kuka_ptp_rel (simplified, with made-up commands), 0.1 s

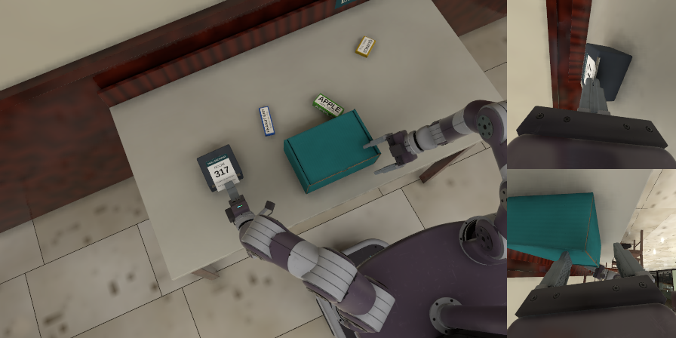R joints 11 21 47 100 -95 -47 -4, 412 -92 873, 21 70 -68, -97 4 -26, 78. L joints 33 44 48 87 -34 -75 90, 532 357 855, 97 0 -25, -25 0 -97, 0. Torso joints 686. Base. Camera 148 374 2119, 30 -8 -95, -42 -91 -6

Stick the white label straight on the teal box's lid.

R: PTP_REL {A1 0.00, A2 0.06, A3 -0.01, A4 -0.06, A5 -0.01, A6 0.00, A7 0.01}
R: GRIP(78.3)
